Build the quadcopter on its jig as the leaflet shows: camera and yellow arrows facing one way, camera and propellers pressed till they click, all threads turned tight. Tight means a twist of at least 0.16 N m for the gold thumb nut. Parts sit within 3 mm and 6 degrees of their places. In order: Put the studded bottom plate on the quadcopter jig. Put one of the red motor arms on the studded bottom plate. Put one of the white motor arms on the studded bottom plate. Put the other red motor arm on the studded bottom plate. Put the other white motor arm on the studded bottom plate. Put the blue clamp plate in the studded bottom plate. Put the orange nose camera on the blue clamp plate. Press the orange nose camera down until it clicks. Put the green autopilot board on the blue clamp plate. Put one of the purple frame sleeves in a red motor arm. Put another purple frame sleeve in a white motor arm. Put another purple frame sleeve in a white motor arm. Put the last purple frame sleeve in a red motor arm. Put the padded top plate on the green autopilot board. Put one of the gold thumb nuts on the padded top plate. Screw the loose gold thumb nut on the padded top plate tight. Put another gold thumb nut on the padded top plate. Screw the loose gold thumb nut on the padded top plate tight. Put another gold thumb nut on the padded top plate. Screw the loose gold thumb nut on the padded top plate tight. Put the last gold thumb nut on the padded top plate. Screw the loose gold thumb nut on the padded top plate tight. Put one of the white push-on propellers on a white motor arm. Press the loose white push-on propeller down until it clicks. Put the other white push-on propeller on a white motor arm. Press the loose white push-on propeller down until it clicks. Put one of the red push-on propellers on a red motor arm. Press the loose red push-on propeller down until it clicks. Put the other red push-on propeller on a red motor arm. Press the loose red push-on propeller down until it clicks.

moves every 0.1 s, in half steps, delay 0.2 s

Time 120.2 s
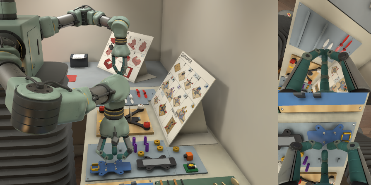C521 R482632445500600500408500540014t500484633i513507632m488507633e445561386 L479609600500600500539500592000t500507647i506496647m493496648e425544646

R499522498
hold
R497502499
Rt500505499i497498500m504498500
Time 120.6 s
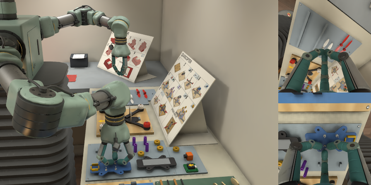C521 R482638445500600500408500540014t500484633i513507632m488507633e446564386 L479609600500600500539500592000t500507647i506496647m493496648e425544646

Rt500506499i496497500m504497500 Lm505503497
Rm504497500
Rt500504500i496497500m505497500
Rt500504500i496498500m505497500 Li495503497
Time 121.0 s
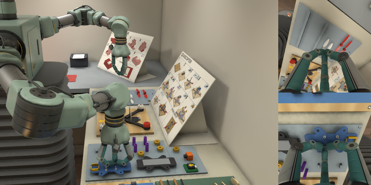C521 R482638445500600500408500540008t500488632i511506633m490506633e446564386 L479609600500600500539500592000t500507647i506496647m493496647e425544646

Rt500504501i495498500m505497500
Rt500501499i498499498m502499498 Lt500496498
Rt500502497i495497495m505497495
Rt500503496
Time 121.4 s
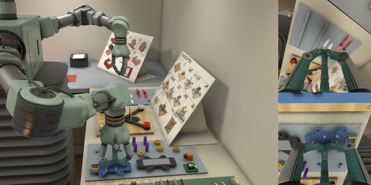C521 R482638445500600500408500540001t500492633i508504634m493504634e446564386 L479609601500600500539500592000t500507647i506496647m493496647e425544646

hold
Rt500504497i494497495m506497495
Rt500505497i493497495
Ri493496495m507496495
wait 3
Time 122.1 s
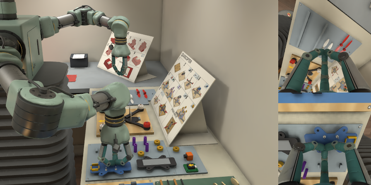C521 R482638445500600500408500540001t500491632i508504633m493503633e446564386 L479609600500600500539500592000t500507647i506496647m493496647e425544646

hold
hold
R499498498
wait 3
R498486501 Li495502497
R499474503
R500466516
R499466532
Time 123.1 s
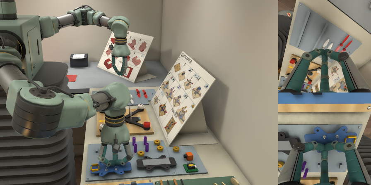C521 R482638444500600500408500540001t500491632i508504633m493503633e446564386 L479609600500600500539500592000t500507647i506496647m493496647e425544646

R501470556
R503474576e560496551
R507474596498500501500
R506474611
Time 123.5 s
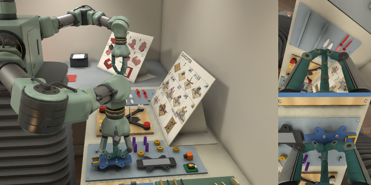C521 R483633450500600500408500540001t500491632i508504633m493503633e448563388 L479609600500600500539500592000t500507647i506496647m493496647e425544646

R506476620
R506476624
R507478626498502501500
R507478626
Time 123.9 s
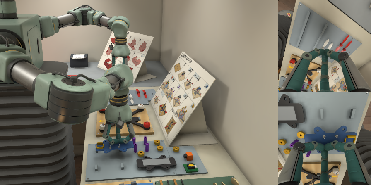C521 R484630466499600499408500540001t500491632i508504633m493503633e460562399 L479609601500600500539500592000t500507647i506496647m493496647e425544646

R507480626
R506480624
R507482626500500500500 Lm505502497
R506482624
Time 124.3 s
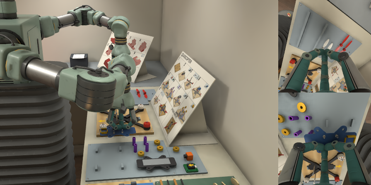C521 R486627486499600498408500540001t500491632i508504633m493503633e472563416 L479609601500600500539500592000t500507647i506496647m493496647e425544646

R507484626498500501500
R506484624
R504486621
R505488613
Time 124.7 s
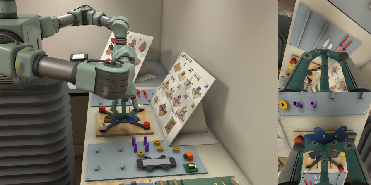C521 R487624506498600497409499540001t500491632i508504633m493503633e480563435 L479609601500600500539500592000t500507647i506496647m493496647e425544646

R504492598500500500500
R504496582
R501502561
R501506540
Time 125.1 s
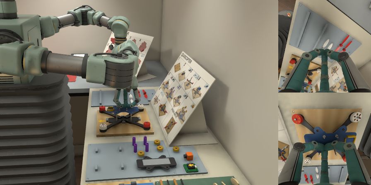C521 R488623524498600497409499540001t500491632i508504633m493503633e483562454 L479610601500600500539500592000t500507647i506496647m493496647e425544646

R500506521t500505495m507497495
hold
hold
hold
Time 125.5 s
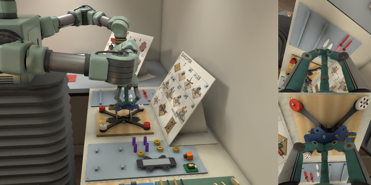C521 R489624531498600497409499540001t500491632i508504633m493504633e483562462 L479610601500600500539500592000t500507647i506496647m493496647e425544646

hold
hold
hold
R498498496
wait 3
R498496496
hold
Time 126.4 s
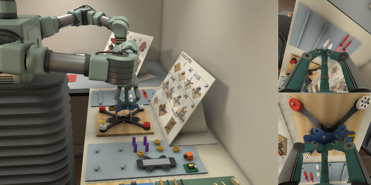C521 R489624531498600497409499540001t500491632i508504633m494504633e483562462 L479610601500600500539500592000t500507647i506496647m493496647e425544646

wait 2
R496498497501502502500
R496498497502504504500t500505497i493495494m506497496
R496498497503508505500
R496498497506510506500
R496500497
R496502497
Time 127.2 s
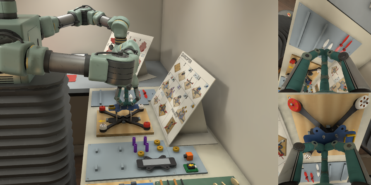C521 R489624530496600498409498542001t500491632i508504633m494504633e483563462 L479610601500600500539500592000t500507647i506496647m493496647e425544646

R496506497503502501500
R497508499
R497510499
R499510498
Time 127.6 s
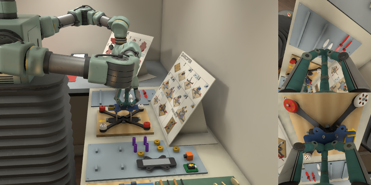C521 R488625530494600500411495545001t500491632i508504633m494504633e483565461 L479609601500600500539500592000t500507647i506496647m493496647e425544646

R498508496
hold
hold
hold
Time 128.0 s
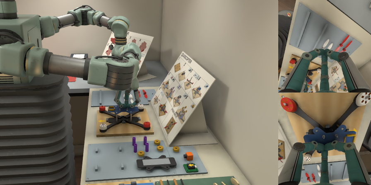C521 R488627531494600500411495545001t500491632i508504633m494504633e483566460 L479610601500600500539500592000t500507647i506496647m493496647e425544646

R497510499
R497522499
R497538499
R498544496
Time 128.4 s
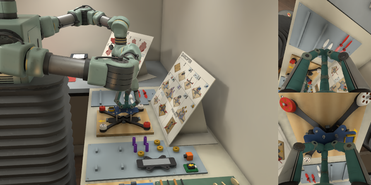C521 R488628530494600500411495545001t500491632i508504633m494504633e483566460 L479609601500600500539500592000t500507647i506496647m493496647e425544646

R498542496
R498534496t500504497i494496495m504498497
R499520498t500501499i498499498m502499499
R497510499t500499500i501500500m499500500
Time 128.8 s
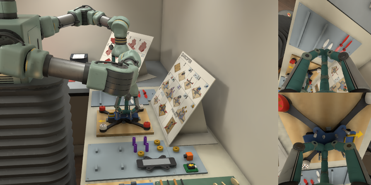C521 R488635530494600500411495545001t500491632i508504633m494504633e482571461 L479610601500600500539500592000t500507647i506496647m493496647e425544646

Rt500498500i502501500m498501500
Rt500496500i503502500m497502500
Rt500495500i504503500m496503500
Rm495503500
